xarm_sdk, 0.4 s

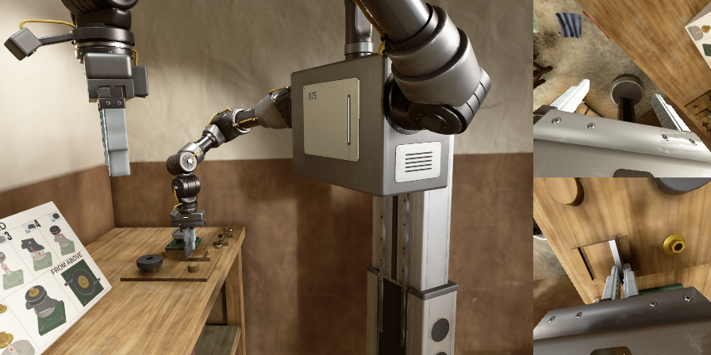R 342 -540 50, 0 0 -100, 87 -49 0, 7. L 594 219 439, 0 0 -100, 0 -100 0, 110. Base. Camera 621 732 489, -41 -90 -16, -91 42 -4
right.set_servo_cartesian([342.1, -539.7, 50.4, 179.9, 0.2, 60.6])
right.set_gripper_position(55)
left.set_servo_cartesian([593.8, 219.3, 438.5, -180.0, 0.0, 0.0])
left.set_gripper_position(850)
base.move(0.0, 0.0, 0.0)

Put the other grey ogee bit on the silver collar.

right.set_servo_cartesian([345.8, -547.4, 94.9, 179.9, 0.2, 53.8])
right.set_gripper_position(1)
left.set_servo_cartesian([593.7, 219.5, 438.5, -180.0, 0.0, 0.0])
